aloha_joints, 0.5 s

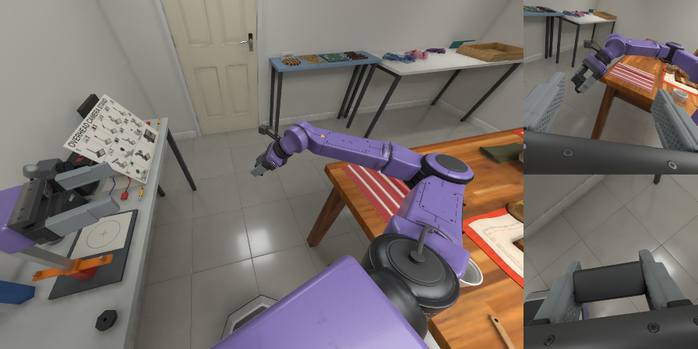R joints 77 78 101 118 76 60 -24, 529 -243 184, 45 45 -77, 71 -71 0, 60. L joints 149 81 42 128 15 -47 117, 411 114 417, 12 -99 -7, -99 -13 9, 94. Torso joints 736. Base. Camera 120 -37 659, 58 -31 -75, -48 -88 0
[2.601, 1.405, 0.727, 2.225, 0.262, -0.817, 2.036, 1.00, 1.347, 1.364, 1.767, 2.051, 1.325, 1.041, -0.414, 0.64, 0.736, 0.000, 0.000, 0.000]

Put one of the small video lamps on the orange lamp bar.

[2.606, 1.412, 0.725, 2.231, 0.255, -0.815, 2.043, 1.00, 1.350, 1.367, 1.768, 2.053, 1.327, 1.046, -0.416, 0.53, 0.736, 0.115, 0.000, 0.003]
